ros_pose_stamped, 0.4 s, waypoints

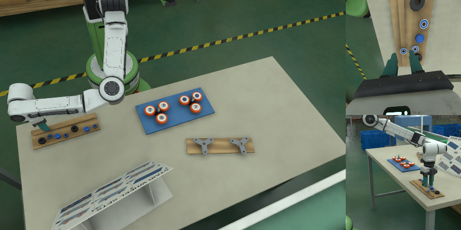R 559 -432 65, 0 1 -100, 99 13 0, 33. Base. Camera 1234 -176 1041, -45 27 -85, 39 92 8
pose: {position: {x: 0.5591, y: -0.4319, z: 0.0648}, orientation: {x: -0.659, y: -0.752, z: -0.001, w: 0.004}}
gripper: {position: 0.0328}
base: {forward: 0.0000, left: 0.0000, turn_left: 0.000}

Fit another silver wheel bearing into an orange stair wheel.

pose: {position: {x: 0.5603, y: -0.4319, z: 0.0364}, orientation: {x: -0.659, y: -0.752, z: 0.000, w: 0.001}}
